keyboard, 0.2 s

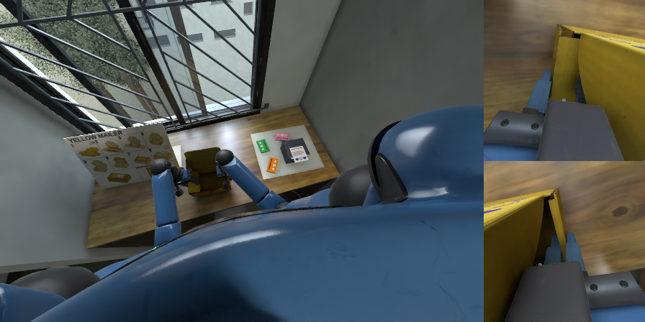R -71 819 312, 0 100 1, 98 0 18, 10. L -255 809 279, 29 96 5, 94 -29 17, 39. Base. Camera 865, 0 89 45, 100 0 0

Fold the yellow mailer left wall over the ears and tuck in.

R> x3 L> d1 f1 k1 j7 x10
